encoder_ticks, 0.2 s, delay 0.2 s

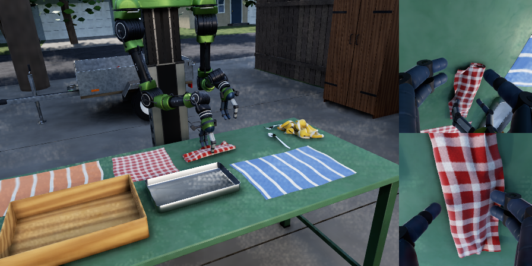R joints -29 13 90 -18 -67 -151, 554 10 39, 0 0 -100, -100 -4 0, 67, tips 0 -43 146, 12 41 147, -12 42 147. L joints -12 -21 135 -21 -57 -154, 449 190 133, 34 0 -94, 92 20 33, 49, tips 0 34 145, 12 -33 147, -12 -33 147. Torso joints 638. Base. Camera 1787 -504 673, -86 33 -39, 38 93 -5
1713,2192,3078,1840,1283,327,67,0,-43,146,12,41,147,-12,42,147,1917,1811,3581,1814,1394,298,49,0,34,145,12,-33,147,-12,-33,147,638,0,0,2048

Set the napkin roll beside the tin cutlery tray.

1712,2189,3059,1836,1303,336,68,0,-43,146,12,42,147,-12,42,147,1917,1811,3581,1814,1394,298,49,0,33,145,12,-33,147,-12,-33,147,638,0,0,2048
